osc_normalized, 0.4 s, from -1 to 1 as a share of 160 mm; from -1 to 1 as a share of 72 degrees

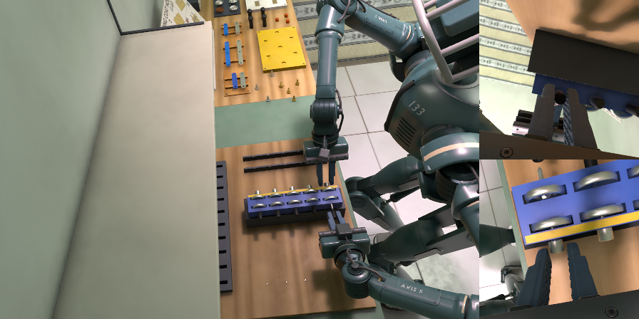R 325 134 88, -6 33 -94, 99 17 0, 19. L 306 249 85, 16 -93 -34, 99 17 0, 11. Base. Camera 397 777 969, 15 -62 -77, -99 -11 -11

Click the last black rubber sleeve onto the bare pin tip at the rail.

[0.007, -0.043, 0.012, 0.007, 0.000, -0.001, 0.66, 0.000, 0.000, 0.000, 0.000, 0.000, 0.000, 0.86, 0.000, 0.000, 0.000]
